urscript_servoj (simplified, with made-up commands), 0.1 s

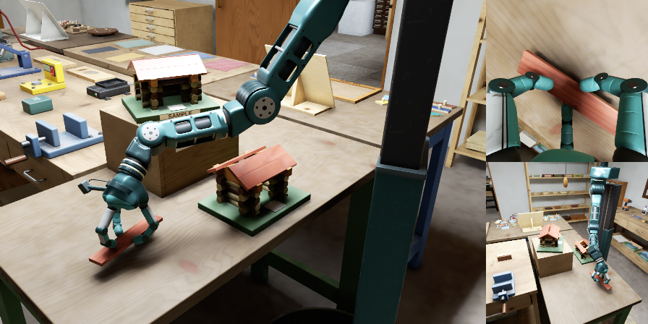R joints -40 27 57 46 -48 118, 436 411 42, 4 24 -97, -14 -96 -24, 44, tips 0 -31 140, 26 15 137, -26 15 137. Torso joints 824. Base. Camera -122 1079 648, 33 -83 -44, -93 -37 1
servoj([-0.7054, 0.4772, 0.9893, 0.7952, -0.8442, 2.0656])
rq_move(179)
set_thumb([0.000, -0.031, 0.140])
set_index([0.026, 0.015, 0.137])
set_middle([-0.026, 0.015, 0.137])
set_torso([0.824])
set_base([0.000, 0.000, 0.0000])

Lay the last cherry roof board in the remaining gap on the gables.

servoj([-0.7056, 0.4726, 1.0163, 0.7811, -0.8599, 2.0869])
rq_move(205)
set_index([0.019, 0.012, 0.135])
set_middle([-0.020, 0.011, 0.134])
set_base([0.000, 0.000, -0.0005])
